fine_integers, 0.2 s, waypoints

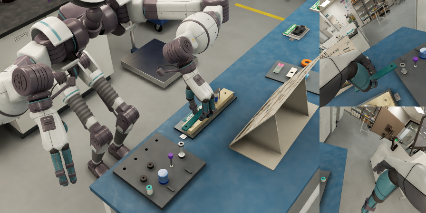R 703 -564 296, 0 1 -100, 86 -50 -1, 119, tips 21 -14 152, 30 130 154, 6 130 155. L 790 -49 148, 0 -2 -100, -100 -1 0, 16, tips 22 -40 153, 33 -77 155, 9 -76 155. Base. Camera 1399 -837 1116, -53 51 -68, 74 67 -7
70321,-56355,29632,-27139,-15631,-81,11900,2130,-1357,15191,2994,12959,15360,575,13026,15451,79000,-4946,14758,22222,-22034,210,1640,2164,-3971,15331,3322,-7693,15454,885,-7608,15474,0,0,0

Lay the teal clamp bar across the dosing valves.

70277,-56347,29578,-27148,-15627,-55,11900,2125,-1353,15192,2996,12954,15362,572,13023,15453,76785,567,14758,22128,-22132,50,175,2344,-6157,14637,3187,-6696,15154,808,-6447,14990,-6,0,-2
